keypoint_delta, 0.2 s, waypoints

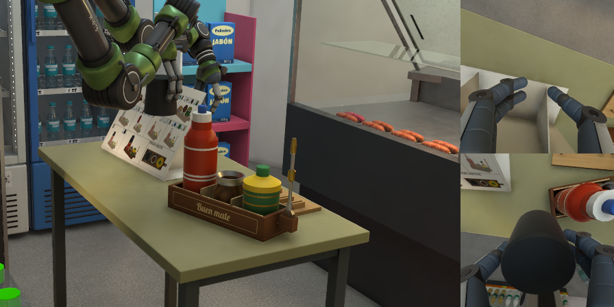R -165 367 1826, 0 100 0, 71 0 -71, 73, tips 0 -45 145, 12 45 147, -12 45 146. L -51 491 2224, 0 100 0, 70 0 -71, 29, tips 0 24 146, 12 -22 146, -12 -23 147. Base. Camera 666, 1 28 96, 100 -5 0

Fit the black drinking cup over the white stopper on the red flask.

R546453479521500499478500502t500518498i500485499m500484499 L500500500504500497497500503t500500499i500500500m500500500 B500500500
